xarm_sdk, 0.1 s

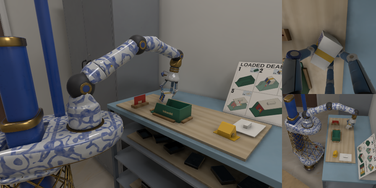R 589 228 55, -19 3 -98, 96 -18 -19, 36, tips 0 -43 148, 12 13 147, -12 13 147. Base. Camera 77 -727 370, 30 91 -28, 95 -32 -2
arm.set_servo_cartesian([588.7, 227.8, 54.8, -169.0, 0.1, 79.4])
arm.set_gripper_position(215)
arm.move_thumb(0.0, -42.9, 147.7)
arm.move_index(12.1, 12.7, 146.7)
arm.move_middle(-12.0, 12.8, 146.7)
base.move(0.0, 0.0, 0.0)

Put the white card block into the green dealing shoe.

arm.set_servo_cartesian([590.0, 227.3, 53.8, -169.4, 0.1, 79.3])
arm.set_gripper_position(126)
arm.move_thumb(0.0, -7.1, 135.0)
arm.move_index(9.2, -7.9, 139.7)
arm.move_middle(-9.1, -7.8, 139.8)
base.move(0.1, 0.0, 0.0)
